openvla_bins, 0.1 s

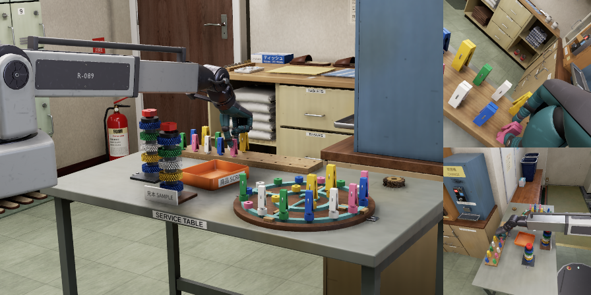R 34 -18 2061, 4 97 24, 55 -22 81, 2, tips 15 34 122, 15 65 123, 6 36 87, -9 31 78, -18 32 70. Base. Camera 542, -3 -97 -24

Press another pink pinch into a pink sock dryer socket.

128 129 128 128 128 128 0 128 128 128 128 128 128 128 128 128 128 128 128 128 128 128 128 128 128
